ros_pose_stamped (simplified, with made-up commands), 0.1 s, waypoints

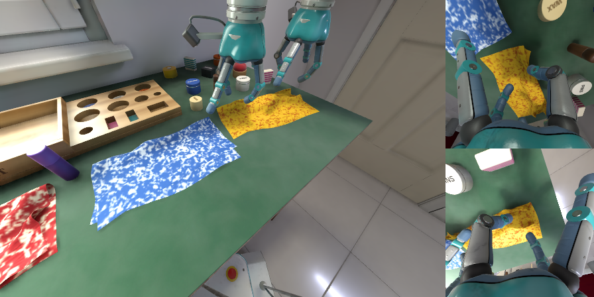R 526 -244 845, 1 2 -100, -73 -69 -2, 36, tips 0 -25 123, 96 0 108, 0 25 123, -96 0 108. L 459 -88 838, 2 1 -100, 73 68 3, 36, tips 0 25 123, 90 0 114, 0 -25 123, -96 0 109. Base. Head -8 48. Camera 155 -11 1003, 66 -9 -74, -14 -99 0
right_pose: {position: {x: 0.5264, y: -0.2440, z: 0.8447}, orientation: {x: -0.918, y: 0.396, z: -0.002, w: 0.010}}
right_gripper: {position: 0.0358}
right_thumb: {thumb_x: 0.0000, thumb_y: -0.0246, thumb_z: 0.1231}
right_index: {index_x: 0.0963, index_y: 0.0000, index_z: 0.1083}
right_middle: {middle_x: 0.0000, middle_y: 0.0246, middle_z: 0.1230}
right_ring: {ring_x: -0.0959, ring_y: 0.0000, ring_z: 0.1083}
left_pose: {position: {x: 0.4589, y: -0.0878, z: 0.8380}, orientation: {x: 0.400, y: 0.917, z: 0.011, w: 0.006}}
left_gripper: {position: 0.0361}
left_thumb: {thumb_x: 0.0000, thumb_y: 0.0249, thumb_z: 0.1230}
left_index: {index_x: 0.0897, index_y: 0.0000, index_z: 0.1140}
left_middle: {middle_x: 0.0000, middle_y: -0.0246, middle_z: 0.1226}
left_ring: {ring_x: -0.0961, ring_y: 0.0000, ring_z: 0.1088}
base: {forward: 0.0000, left: 0.0000, turn_left: 0.000}
head: {pan: -0.141, tilt: 0.836}

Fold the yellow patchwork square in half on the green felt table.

right_pose: {position: {x: 0.5185, y: -0.2499, z: 0.8455}, orientation: {x: -0.918, y: 0.395, z: -0.014, w: 0.025}}
right_gripper: {position: 0.0360}
right_index: {index_x: 0.0975, index_y: 0.0000, index_z: 0.1082}
right_middle: {middle_x: 0.0000, middle_y: 0.0250, middle_z: 0.1231}
right_ring: {ring_x: -0.0959, ring_y: 0.0000, ring_z: 0.1082}
left_pose: {position: {x: 0.4554, y: -0.0913, z: 0.8437}, orientation: {x: 0.403, y: 0.915, z: 0.020, w: 0.017}}
left_gripper: {position: 0.0359}
left_thumb: {thumb_x: 0.0000, thumb_y: 0.0257, thumb_z: 0.1230}
left_index: {index_x: 0.0938, index_y: 0.0000, index_z: 0.1104}
left_middle: {middle_x: 0.0000, middle_y: -0.0254, middle_z: 0.1226}
left_ring: {ring_x: -0.0960, ring_y: 0.0000, ring_z: 0.1090}
base: {forward: -0.0001, left: 0.0000, turn_left: -0.001}
head: {pan: -0.141, tilt: 0.830}
